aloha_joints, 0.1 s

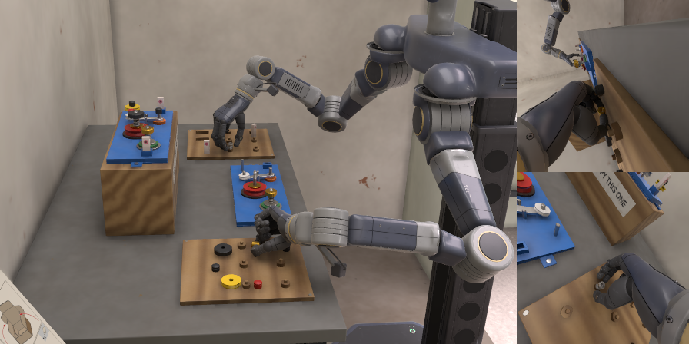R joints 61 52 -56 99 60 -86 -14, 507 -273 22, 0 0 -100, 86 50 0, 25, tips 15 27 124, 24 67 125, 6 67 126, -10 40 67, -21 39 60. L joints 90 51 -82 95 108 -66 -135, 488 280 3, 81 -22 -54, 26 97 0, 4, tips 17 -33 105, 18 -60 107, 6 -43 72, -10 -40 64, -21 -39 57. Torso joints 487. Base. Camera 587 1461 693, -9 -91 -40, -100 9 2
[1.570, 0.889, -1.425, 1.658, 1.884, -1.158, -2.353, 0.04, 0.017, -0.033, 0.105, 0.018, -0.060, 0.107, 0.006, -0.043, 0.072, -0.010, -0.040, 0.064, -0.021, -0.039, 0.057, 1.062, 0.900, -0.979, 1.720, 1.041, -1.497, -0.244, 0.26, 0.015, 0.027, 0.124, 0.024, 0.067, 0.125, 0.006, 0.067, 0.126, -0.010, 0.040, 0.067, -0.021, 0.039, 0.060, 0.487, 0.000, 0.000, 0.000]

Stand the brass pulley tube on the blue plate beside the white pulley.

[1.566, 0.892, -1.420, 1.657, 1.885, -1.159, -2.350, 0.00, 0.018, -0.037, 0.104, 0.019, -0.053, 0.105, 0.006, -0.043, 0.069, -0.010, -0.040, 0.061, -0.020, -0.039, 0.055, 1.061, 0.901, -0.979, 1.720, 1.041, -1.497, -0.243, 0.26, 0.015, 0.027, 0.124, 0.024, 0.067, 0.125, 0.006, 0.067, 0.126, -0.010, 0.040, 0.066, -0.021, 0.039, 0.060, 0.487, 0.000, 0.000, 0.000]
